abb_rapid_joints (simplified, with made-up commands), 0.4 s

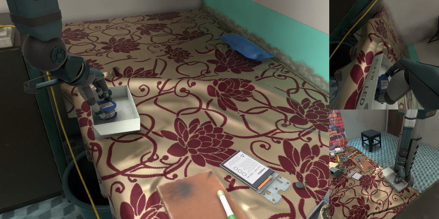R joints -35 92 88 -42 -33, 476 280 28, 31 -18 -93, 50 87 0, 25, tips 15 18 124, 15 72 125, 6 45 64. Torso joints 870. Camera 378 -315 424, 33 76 -56, 92 -40 1
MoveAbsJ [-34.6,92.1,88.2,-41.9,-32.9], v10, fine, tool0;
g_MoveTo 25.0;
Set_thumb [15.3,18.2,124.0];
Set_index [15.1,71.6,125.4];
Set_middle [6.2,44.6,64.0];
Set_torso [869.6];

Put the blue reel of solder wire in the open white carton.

MoveAbsJ [-34.7,93.0,87.0,-41.7,-32.8], v20, fine, tool0;
g_MoveTo 10.6;
Set_thumb [15.3,20.1,124.0];
Set_index [14.9,69.4,125.4];
Set_middle [6.2,44.1,63.4];
